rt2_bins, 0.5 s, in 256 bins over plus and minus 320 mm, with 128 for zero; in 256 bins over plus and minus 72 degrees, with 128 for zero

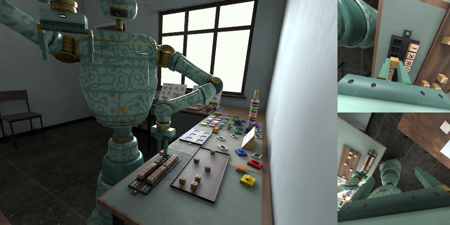R 385 -147 469, 0 0 -100, 0 -100 0, 110. L 274 185 63, 0 1 -100, 71 70 0, 21. Base. Camera 965 6 437, -93 27 -24, 27 96 4

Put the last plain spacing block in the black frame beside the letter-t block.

0 128 128 128 128 128 128 0 129 128 123 128 128 128 230 128 128 128
